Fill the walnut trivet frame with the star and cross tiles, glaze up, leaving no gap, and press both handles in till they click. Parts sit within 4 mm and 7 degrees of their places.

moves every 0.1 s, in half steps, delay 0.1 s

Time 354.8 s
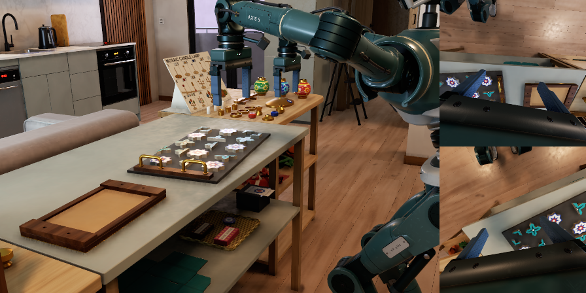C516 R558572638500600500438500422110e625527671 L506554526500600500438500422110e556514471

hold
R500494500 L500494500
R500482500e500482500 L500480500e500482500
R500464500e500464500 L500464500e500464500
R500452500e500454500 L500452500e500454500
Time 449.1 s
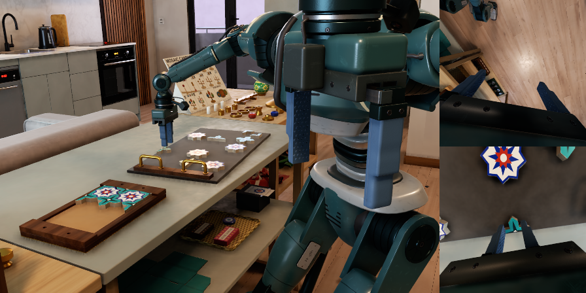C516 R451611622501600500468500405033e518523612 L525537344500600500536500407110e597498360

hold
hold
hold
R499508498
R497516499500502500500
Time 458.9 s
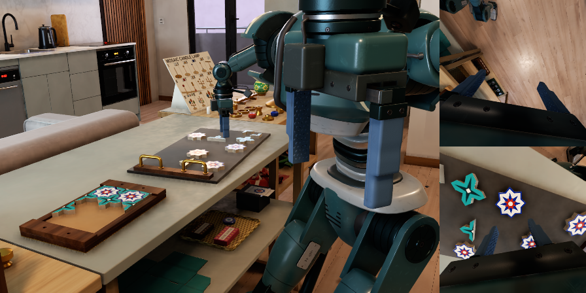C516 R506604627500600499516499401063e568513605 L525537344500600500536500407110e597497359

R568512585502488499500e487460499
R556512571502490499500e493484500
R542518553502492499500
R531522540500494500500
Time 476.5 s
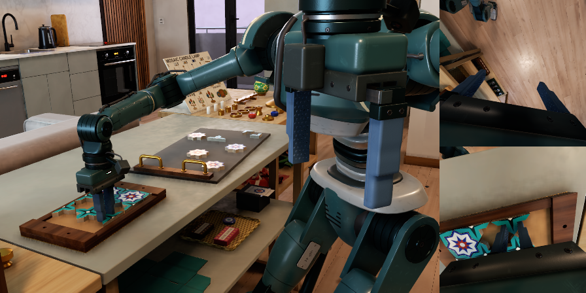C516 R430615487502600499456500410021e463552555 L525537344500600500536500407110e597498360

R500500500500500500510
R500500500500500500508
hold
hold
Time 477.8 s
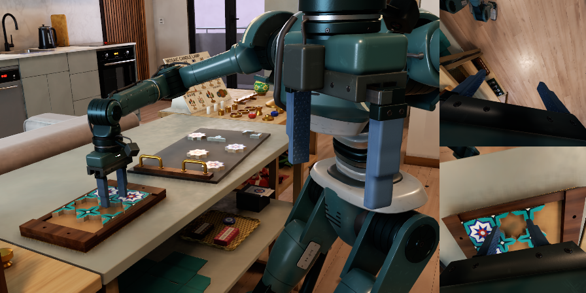C516 R436607502501600499458499409065e468546571 L525537344500600500536500407110e597497359

R548488617500494500500
R550490620502494499500
R549492621502494499500
R549492621502494499500
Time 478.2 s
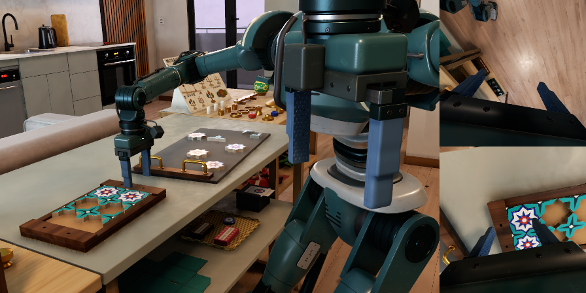C516 R446605528501600499462499407078e483538593 L525537344500600500536500407110e597497359

R549494621500494500500
R549494621500496500500
R550496620502496499500
R550498620502494499500
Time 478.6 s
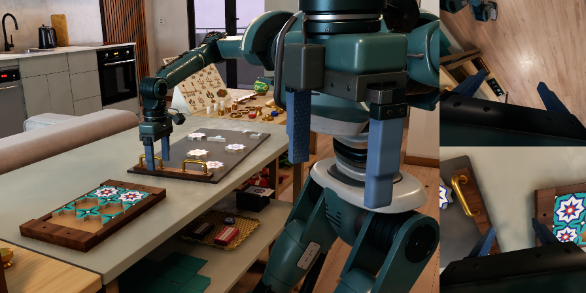C516 R457603554500600499466499406078e504523608 L525537344500600500536500407110e597497359

R549500621502494499500e597436527
R549500621500496500500
R549502621500496500500
R549506618502494499500
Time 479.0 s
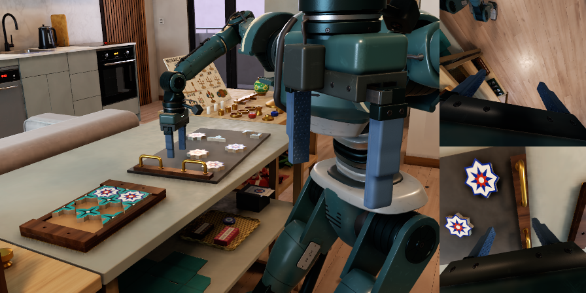C516 R467604581500600499469499405078e524509612 L525537344500600500536500407110e597498360

R546508613502494499500
R540510601
R534512585501496502500
R527516566
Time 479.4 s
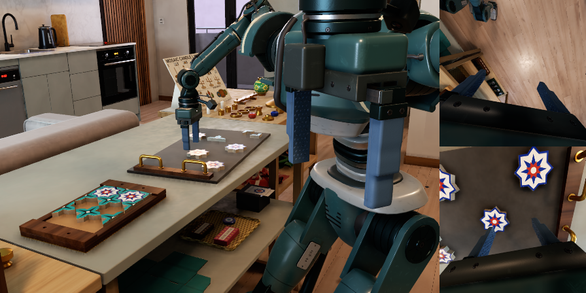C516 R476606602500600500473500404078e533503611 L525537344500600500536500407110e597498360

R519520547502498499500
R511522524502498499500
R503522508
hold
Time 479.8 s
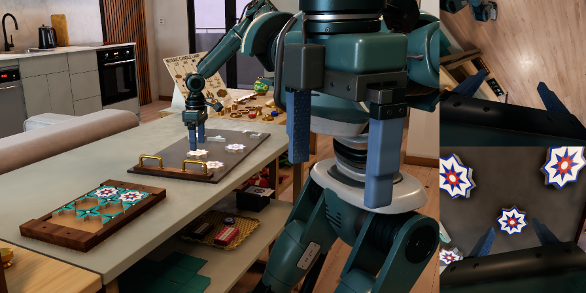C516 R478610609500600500474500403078e533503611 L525537344500600500536500407110e597498360

R500504500
hold
hold
hold
R500508500497500499500e499510503
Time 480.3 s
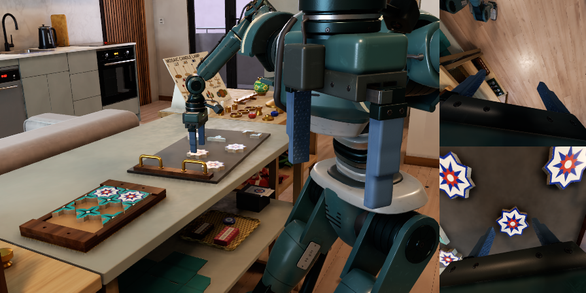C516 R479611609500600500474500403078e533503611 L525537344500600500536500407110e597498360

R500518500e493516504
R497524499499500498500
R500522500
R500514500
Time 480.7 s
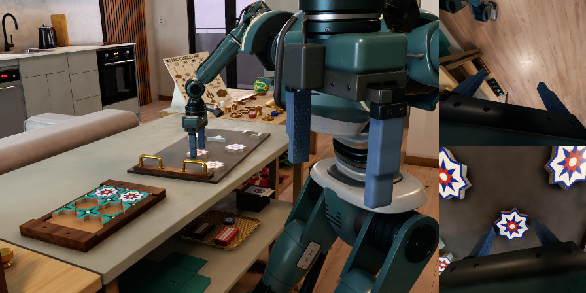C516 R478615609501600499474499403078e530506612 L525537344500600500536500407110e597497359

hold
hold
R500500500500500500482
hold
hold
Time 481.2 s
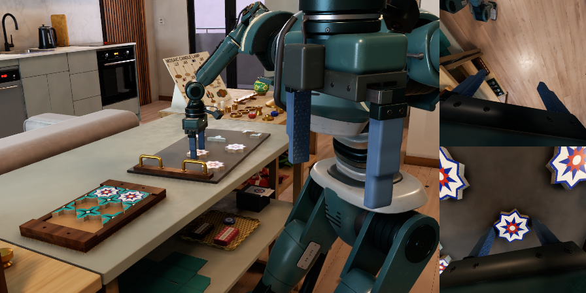C516 R478616609501600499474499403072e530506612 L525537344500600500536500407110e597497359

hold
hold
hold
R500484500500500500494
R499468498
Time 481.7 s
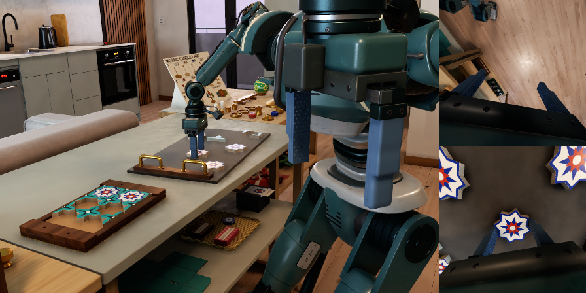C516 R478616609501600499474499403066e531506612 L525537344500600500536500407110e597497359

R490454485
R478450467500498500500
R461452442500496500500
R449460419500494500500
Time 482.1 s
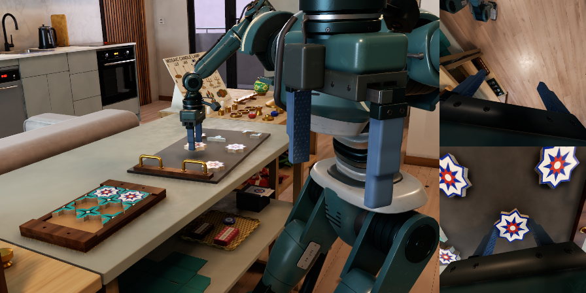C516 R475606604501600499475500403066e532503611 L525537344500600500536500407110e597497359

R439470404500494500500
R433478398500494500500e444544506
R431486395500494500500
R431490395498494501500
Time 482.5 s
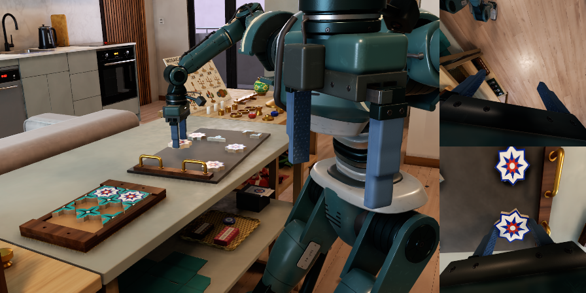C516 R462600583501600500479500402066e520512612 L525537344500600500536500407110e597497359

R433494395498494501500
R432496396500494500500
R431498395501494502500
R431498395501494502500
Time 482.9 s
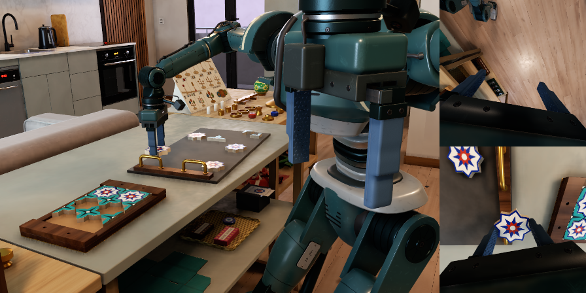C516 R447598560501600500484500401066e500526606 L525537344500600500536500407110e597497359

R432500396498494501500
R432502396498494501500
R433506395501494502500
R433508395501494502500e417534411
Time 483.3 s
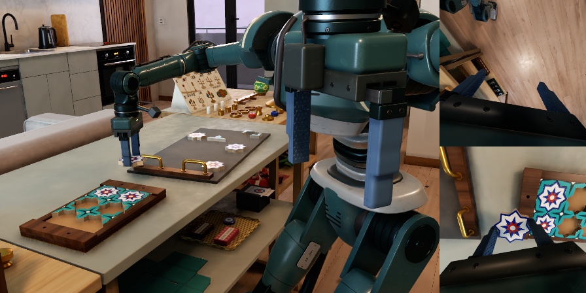C516 R433599537501600500488500401066e480538591 L525537344500600500536500407110e597497359

R436512399
R437516405499496503500
R446520418498494501500
R455524432500494500500
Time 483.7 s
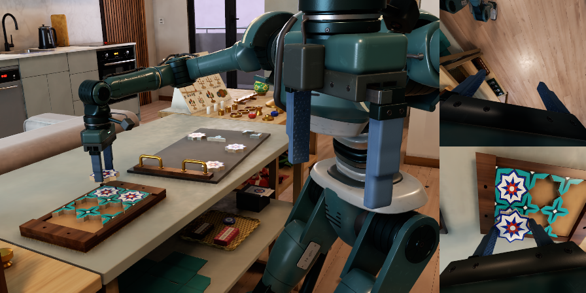C516 R419602516500600500492500400066e467544571 L525537344500600500536500407110e597498360

R468530452
R479534471499498503500
R490530488
R498522497
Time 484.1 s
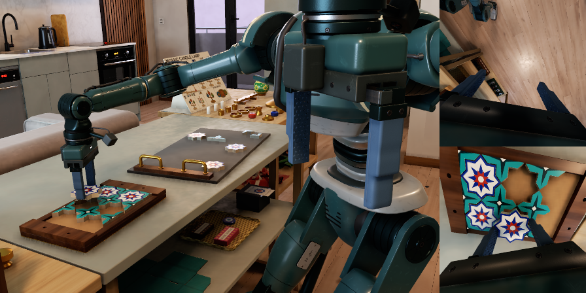C516 R413608506500600500494500400066e464547561 L525537344500600500536500407110e597498360

R500512500
hold
hold
R501500502
hold
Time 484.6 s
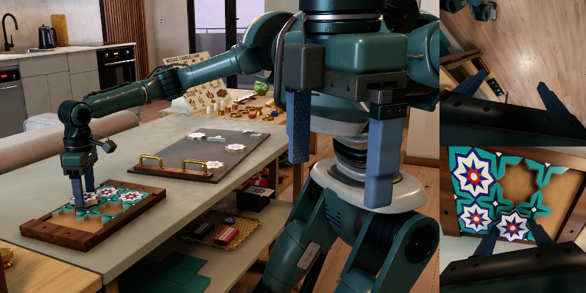C516 R413610506500600500494500400066e464548561 L525537344500600500536500407110e597498360

hold
hold
R500502500
R499504503499500498500
R501508502
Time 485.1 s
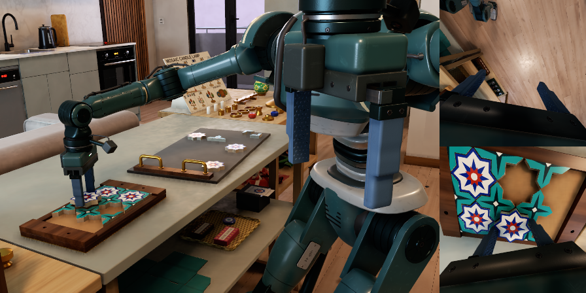C516 R413611506500600500494500400066e464548561 L525537344500600500536500407110e597498360

R501508502
R500506500
R500504500
R500504500
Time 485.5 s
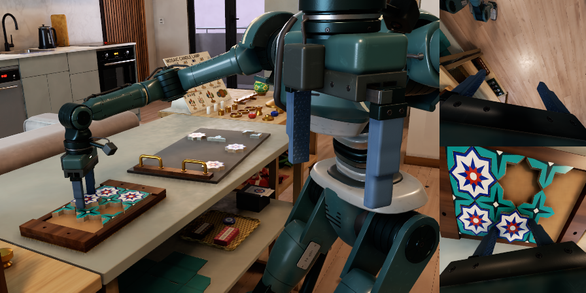C516 R413612506501600499494499400066e464548561 L525537344500600500536500407110e597498360

R500504500
hold
hold
hold
R500500500500498500515
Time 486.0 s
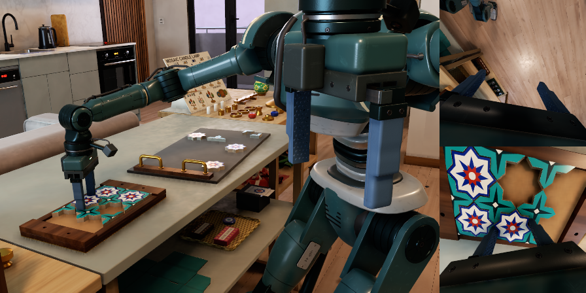C516 R413613506501600499494499400066e464549561 L525537344500600500536500407110e597498360

hold
hold
hold
hold
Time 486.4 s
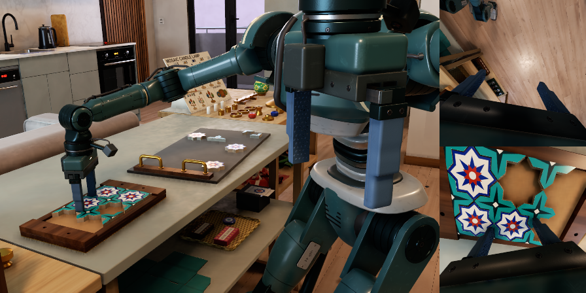C516 R413613506501600499495499400081e464549561 L525537344500600500536500407110e597498360

hold
R500484500
R502470503
R507466522500500500497
R517472544
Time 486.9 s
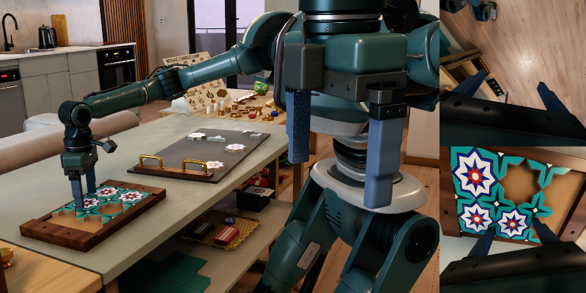C516 R414609507501600499495499400081e465547564 L525537344500600500536500407110e597498360

R527476571
R537480593500498500500
R544484610502496499500e553468595
R545486616
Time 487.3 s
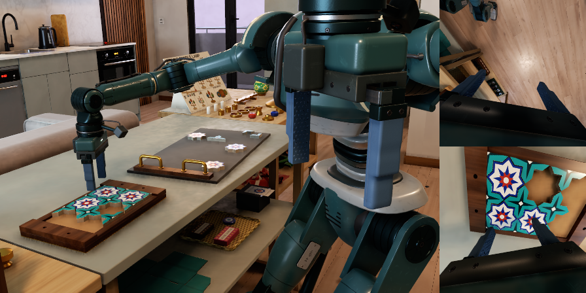C516 R420604524500600500496500400078e473542581 L525537344500600500536500407110e597498360

R547488618499496498500
R549492618
R548494620500498500500
R547494618502498499500
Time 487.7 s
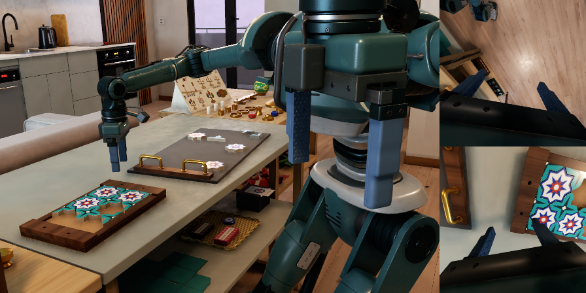C516 R430602550500600499498499400078e489533599 L525537344500600500536500407110e597498360

R548496620502496499500
R548498620
R548498620500496500500
R547498618
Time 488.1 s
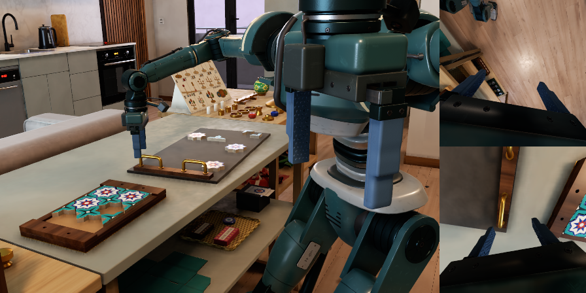C516 R440601576500600500501500400078e506521609 L525537344500600500536500407110e597498360

R548498620500498500500
R548500620500498500500e555464511
R548500620502496499500
R547502618
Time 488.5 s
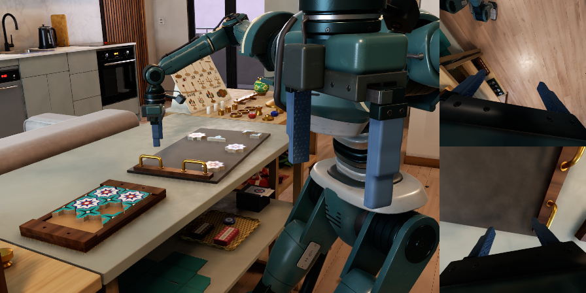C516 R450601602500600499503499400078e518512611 L525537344500600500536500407110e597497359

R548504620500498500500
R548504620500496500500
R548506620
R548508617502496499500
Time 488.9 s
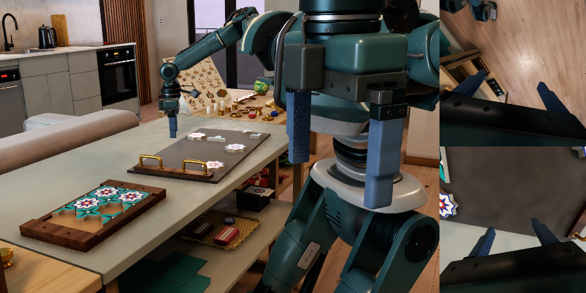C516 R460602628500600499505499400078e524510612 L525537344500600500536500407110e597497359

R546510613
R544512610500498500500
R538514597500496500500
R532516582
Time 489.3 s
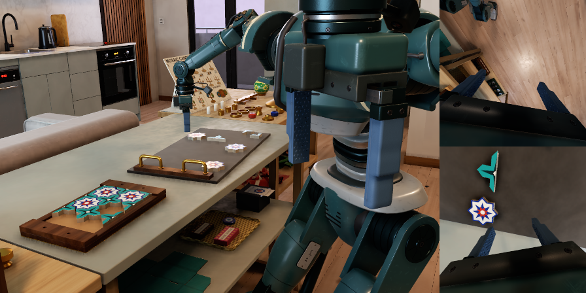C516 R469604652500600499507499400078e521514612 L525537344500600500536500407110e597498359

R526520562
R518522546
R508524523
R501522509
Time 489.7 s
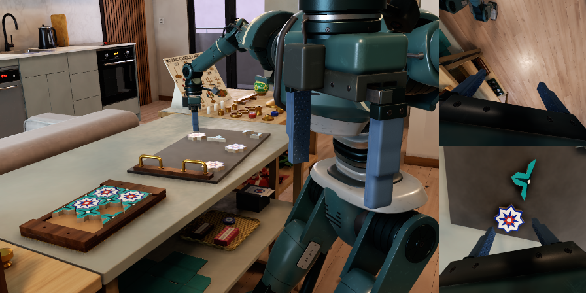C516 R474608665500600499508499400078e515521612 L525537344500600500536500407110e597497359

hold
R500504500
hold
hold
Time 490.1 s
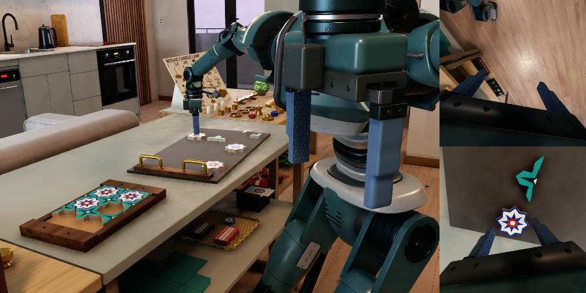C516 R474611665500600500508500400078e514522611 L525537344500600500536500407110e597497359

hold
R502510499
R502518499
R499524498
R500524500
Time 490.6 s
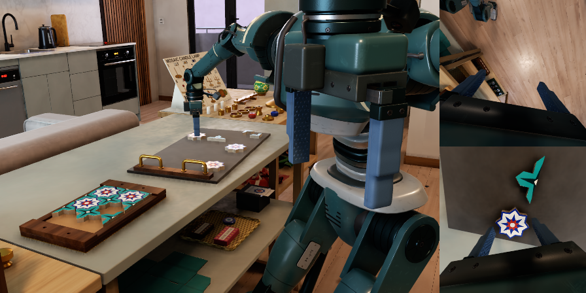C516 R474613665500600500508500400078e512523611 L525537344500600500536500407110e597497359

R500516500
hold
hold
R500500500500498500482
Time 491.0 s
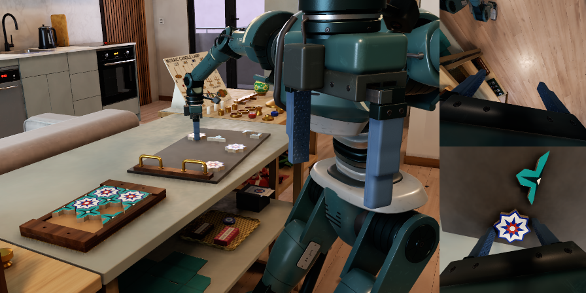C516 R474616665500600500508500400078e511524610 L525537344500600500536500407110e597497359

hold
R500500500500500500500
hold
hold
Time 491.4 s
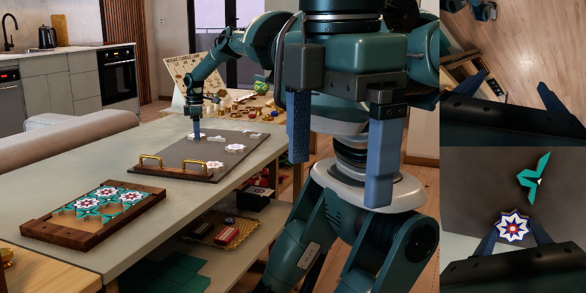C516 R474616665500600500509500400067e511524610 L525537344500600500536500407110e597497359

hold
R500484500
R499468496
R497464481500502500500
R489466457
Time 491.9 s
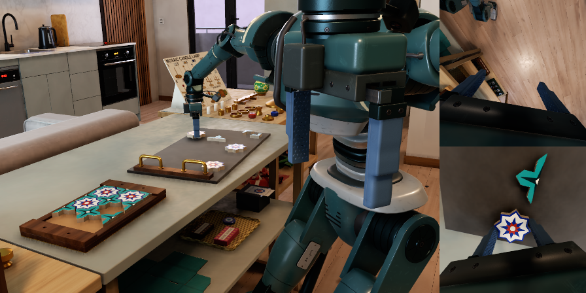C516 R474612664500600500509500400067e516520612 L525537344500600500536500407110e597497359

R478468426
R471472402500502500500
R467476385
R466480376498504501500e525472498
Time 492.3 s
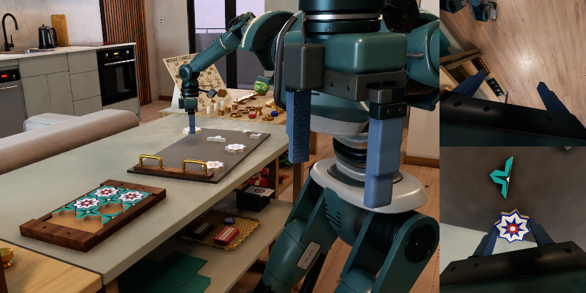C516 R470606647500600501507501400067e525510612 L525537344500600500536500407110e597497359

R466484372
R466486372497504499500
R466488372
R464490373498504501500
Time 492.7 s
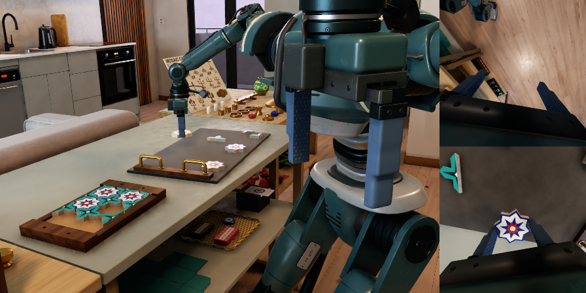C516 R463602619500600500505500400067e526507612 L525537344500600500536500407110e597498360

R464492373
R466492372500504500500
R466494372
R465496374497504499500
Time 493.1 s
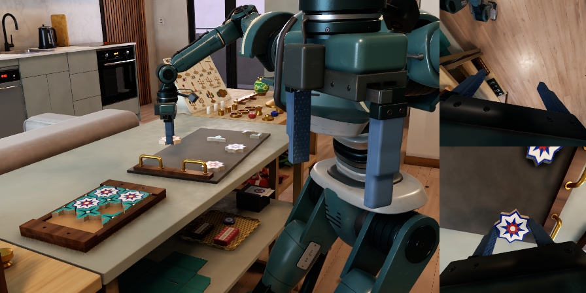C516 R455600591500600501503501400067e518511611 L525537344500600500536500407110e597498360

R465496374
R464496373500504500500
R466498372
R467500373498502501500
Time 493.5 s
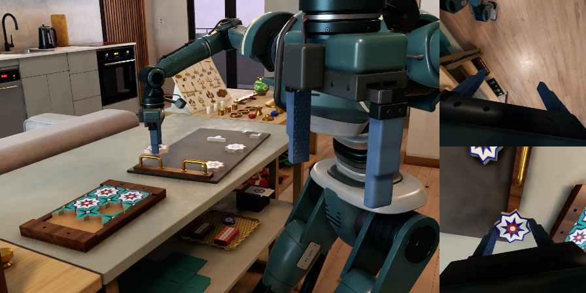C516 R448599564500600501500501400067e502524607 L525537344500600500536500407110e597498360

R465500374498504501500e416564452
R464502373e410562437
R464506373500502500500e412560424
R467510373500502500500e418554415
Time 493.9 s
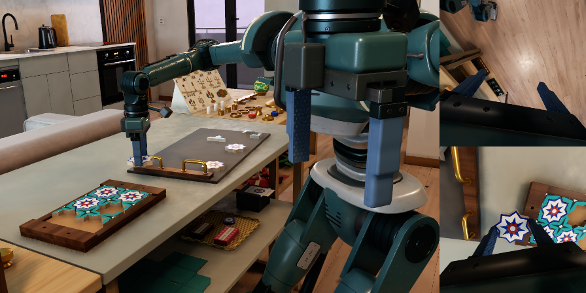C516 R441599536500600500498500400067e484538594 L525537344500600500536500407110e597498360

R467512378498504501500
R469514384
R472518396501502502500
R478520412501502502500
